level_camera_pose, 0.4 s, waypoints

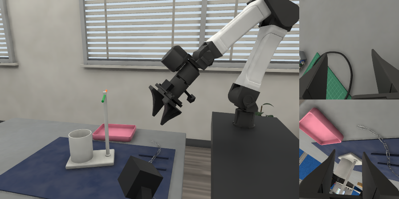R 34 221 617, -65 75 -10, 54 37 -75, 46. L -83 221 96, -67 65 36, 73 47 50, 75. Camera 1106, 0 24 97, 100 -1 0
R509555404435575490554537425046 L479555274433565536573547550075

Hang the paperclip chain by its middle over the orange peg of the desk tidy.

R505560379469588464584507446034
